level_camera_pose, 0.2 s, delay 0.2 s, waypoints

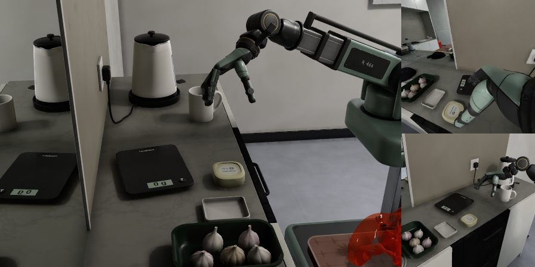R 74 469 1129, 8 80 -59, -98 -4 -18, 93, tips 15 -7 124, 21 101 126, 4 101 125, -12 102 122. Camera 1506, 0 45 89, 100 0 0
R519617532508580441402496482093t500500500i500500500m500500500r500500500

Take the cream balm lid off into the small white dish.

R509640532507586449401502490093r500501500
